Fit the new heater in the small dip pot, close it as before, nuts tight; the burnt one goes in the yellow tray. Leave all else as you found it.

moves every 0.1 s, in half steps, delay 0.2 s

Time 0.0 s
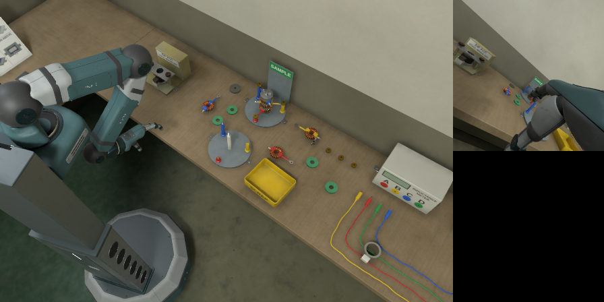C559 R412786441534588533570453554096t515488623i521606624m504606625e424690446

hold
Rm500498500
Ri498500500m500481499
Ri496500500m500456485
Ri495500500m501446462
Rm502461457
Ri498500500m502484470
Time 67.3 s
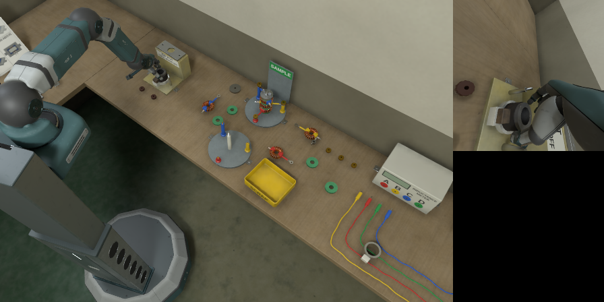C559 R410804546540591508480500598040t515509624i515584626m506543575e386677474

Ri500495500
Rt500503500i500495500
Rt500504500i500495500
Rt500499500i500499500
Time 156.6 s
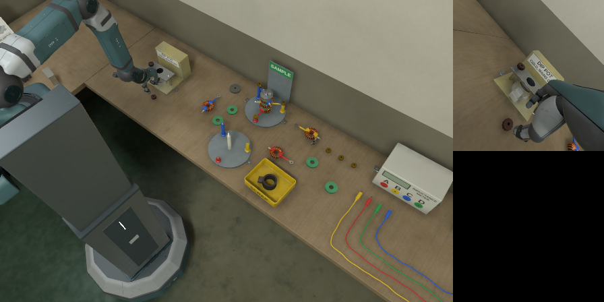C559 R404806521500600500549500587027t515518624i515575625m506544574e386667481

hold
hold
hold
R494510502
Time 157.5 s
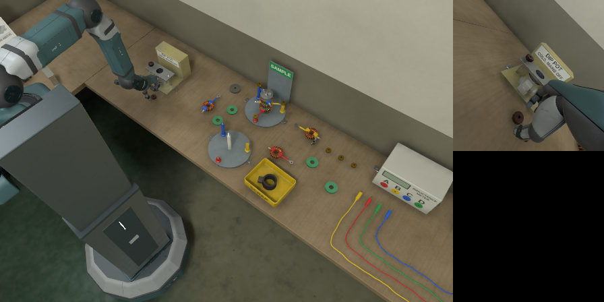C559 R402813520500600500549500587027t515518624i515575625m506544574e385674482

R499512498
hold
hold
Rt500505500i500496500
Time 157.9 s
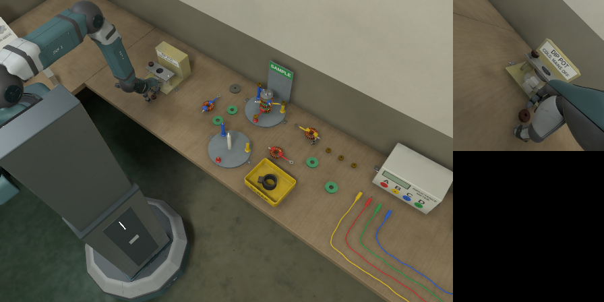C559 R402817520500600500548500587027t515518624i515575625m506544574e385677482

hold
Rt500505500
Rt500504500i500496500
Rt500504500
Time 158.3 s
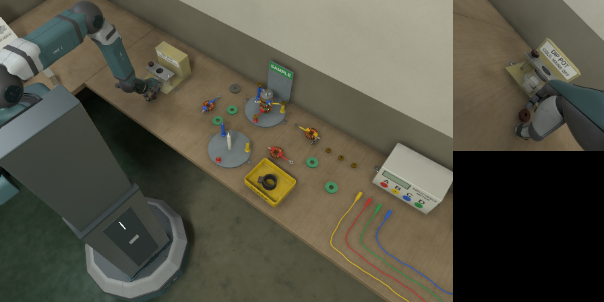C559 R402817520500600500548500587021t515522624i515572625m506544574e385677482

Rt500504500i500496500
Rt500504500i500496500
Rt500504500i500496500
Rt500504500i500496500
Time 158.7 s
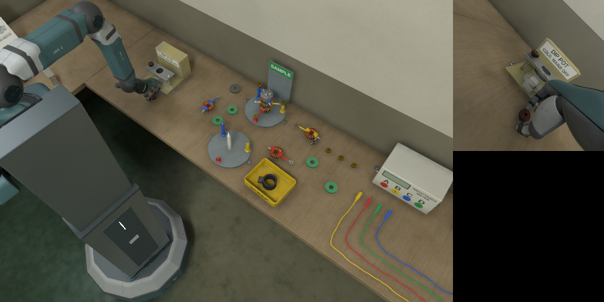C559 R402817520500600500548500587015t515526624i516568625m506544574e385677482

Rt500504500i500496500
Rt499500500i499500500
Rt500505499i500496499m500500499
Rt500510497i501491497m500500497
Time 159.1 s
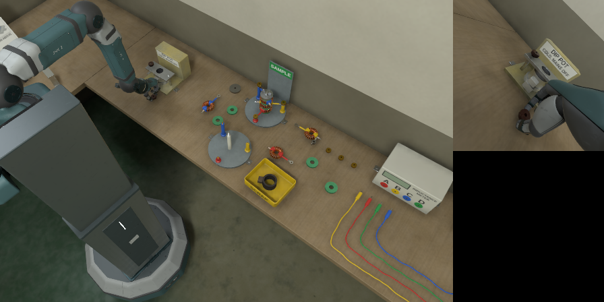C559 R402817520500600500548500587012t515528625i515566626m506544574e385677482

Rt501513496i502487496
Rm500500497
Rt501512497m500500497
Rm500500497
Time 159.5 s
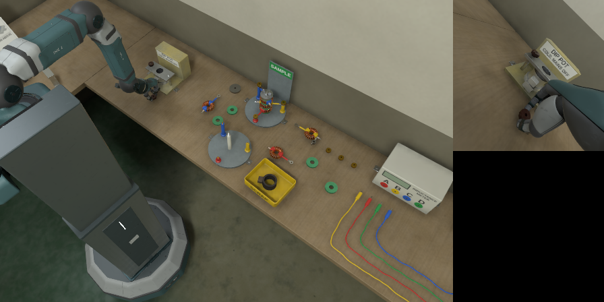C559 R402817520500600500548500587010t515530624i515565625m506544571e385677482

Rm500500497
hold
R500498500m500500497
R500484500
R500466500m500500497
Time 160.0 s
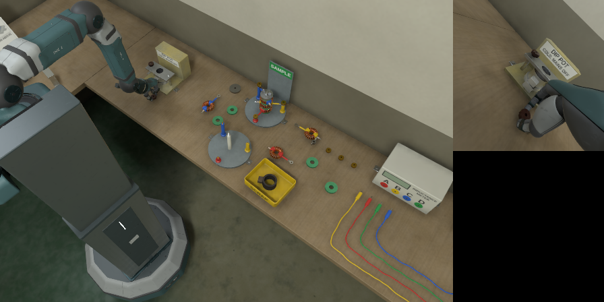C559 R402817520500600500548500587010t515530624i515565625m506544567e385677482

R500446500
R501432502m500501498
R501426502
R502428503
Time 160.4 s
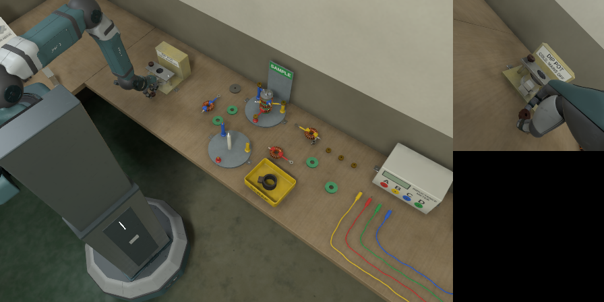C559 R402809520500600500548500587010t515530624i515565625m507544564e385667482

R512436511
R524446522500502500500
R542464537500504500500
R556480551500504500500
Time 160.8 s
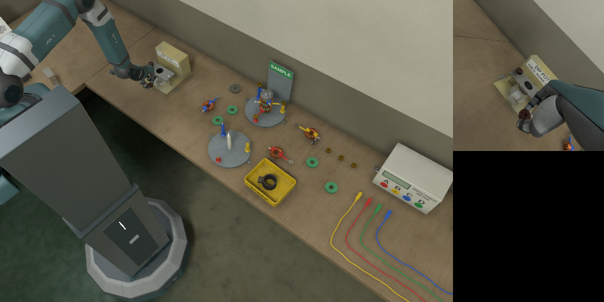C559 R404794522500600500549500587010t515530624i515565625m506545563e385654480

R567494561498506501500
R570500561500506500500
R551514543500504500500
R526524521
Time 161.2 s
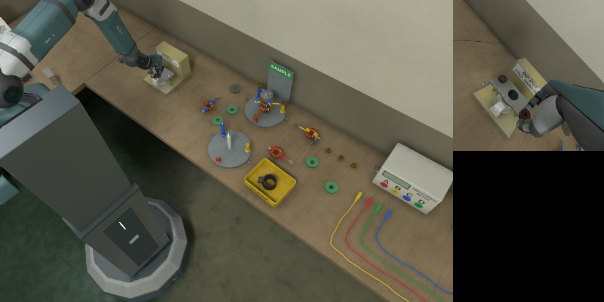C559 R417791535500600500552501585010t515530624i515565625m506545563e388657479

R509520506
R503508501
R502500499502500499500
hold
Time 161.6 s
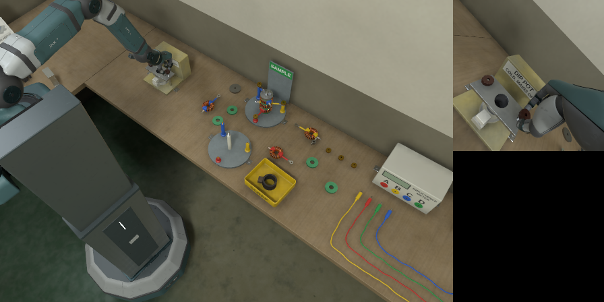C559 R421794538500600499553501585010t515530624i515565625m506545563e389662479

hold
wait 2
R500506500
R498514501
R498518501
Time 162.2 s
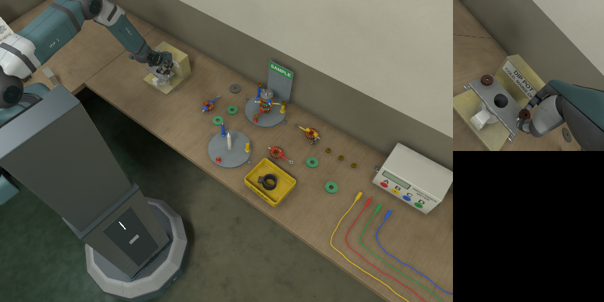C559 R421794537500600500553500585010t515530624i515565625m506545563e389662479

R500516500
R500508500
hold
hold
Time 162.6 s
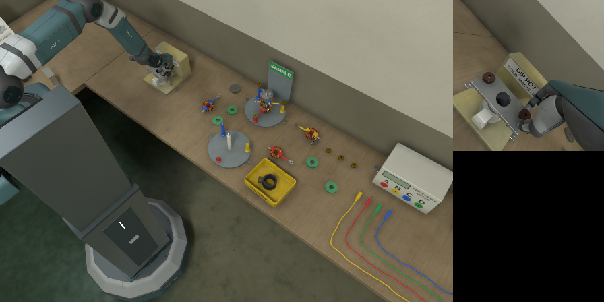C559 R421798537500600500553500585010t515530624i515565625m506545563e389665480

hold
Rt501509498i501491498
Rt500503499i500497499
Rt500499500i500501500
Rt500497500i500503500
Rt500495500i500505500
Rt500489500i500510500m500499505
Rt500491500i500507500m500498507
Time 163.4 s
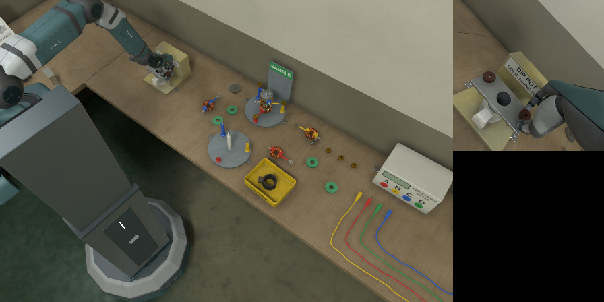C559 R421798538500600500553500585014t515527624i515567625m506545563e389665480

Rt500495500m500499507
Rm500500506
hold
hold
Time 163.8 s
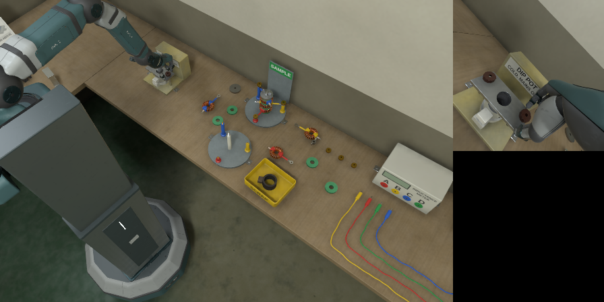C559 R421798538500600500553500585026t515518624i515575625m506543571e389665480

hold
R501498490m500500501
R502498477500502500500
R498498461500504500500
